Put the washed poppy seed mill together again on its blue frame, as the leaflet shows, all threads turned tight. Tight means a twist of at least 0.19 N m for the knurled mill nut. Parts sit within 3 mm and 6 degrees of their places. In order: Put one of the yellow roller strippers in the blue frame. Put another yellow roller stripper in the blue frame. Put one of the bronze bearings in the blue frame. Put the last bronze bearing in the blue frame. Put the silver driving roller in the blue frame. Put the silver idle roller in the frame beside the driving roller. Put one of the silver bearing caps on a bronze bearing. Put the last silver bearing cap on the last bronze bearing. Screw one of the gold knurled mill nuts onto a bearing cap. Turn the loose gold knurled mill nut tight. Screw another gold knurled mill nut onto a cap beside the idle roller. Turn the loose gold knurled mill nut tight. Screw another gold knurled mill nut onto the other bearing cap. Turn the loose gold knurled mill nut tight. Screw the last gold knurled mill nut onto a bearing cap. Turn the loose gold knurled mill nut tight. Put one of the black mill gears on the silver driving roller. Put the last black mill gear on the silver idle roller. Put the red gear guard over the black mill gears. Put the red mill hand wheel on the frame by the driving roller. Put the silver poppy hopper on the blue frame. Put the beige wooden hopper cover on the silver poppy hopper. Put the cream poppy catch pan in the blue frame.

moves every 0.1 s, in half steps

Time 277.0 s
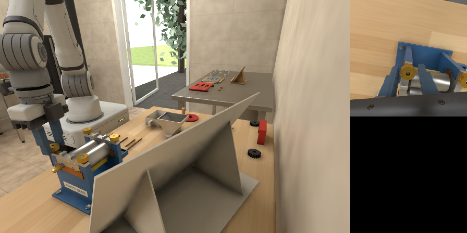C523 R418560353500600499507501600032e398446424

R500500500500370500500
R500500500500372500500
R500498500500372500500
R500498500500372500500
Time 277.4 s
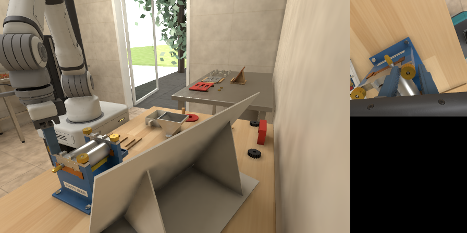C523 R418560353500600499426501567032e398446424

R500500500500372500500
R500500500500372500500
R500500500500372500500
R500500500500372500500
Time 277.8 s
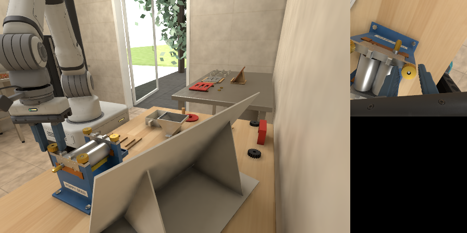C523 R418560353500600499401500484032e398446424

R500500500500372500500
R500500500500372500500
R500498500500372500500
R500500500500372500500
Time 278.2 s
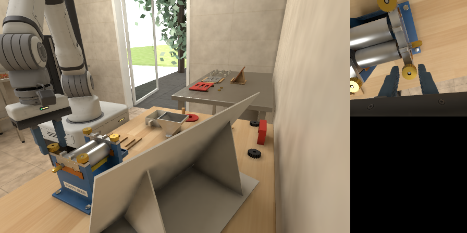C523 R418560353500600500451500413032e398446424

R500500500500372500500
R500500500500372500500
R500498500500372500500
R500500500499372498500
